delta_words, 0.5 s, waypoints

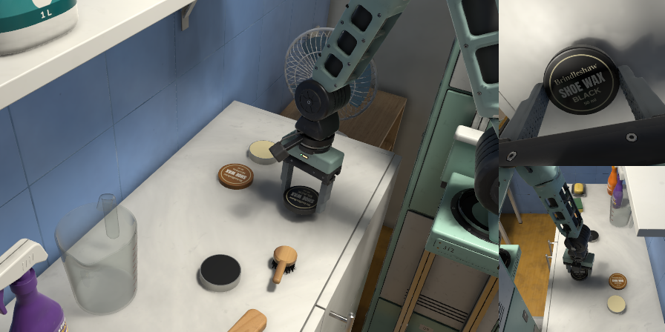R 147 684 789, -3 100 -4, -76 0 65, 75. Camera 725, 4 61 79, 100 -6 0

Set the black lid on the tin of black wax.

R left 70 up 30 near 80 tipnear 3 tipleft 3 close 15
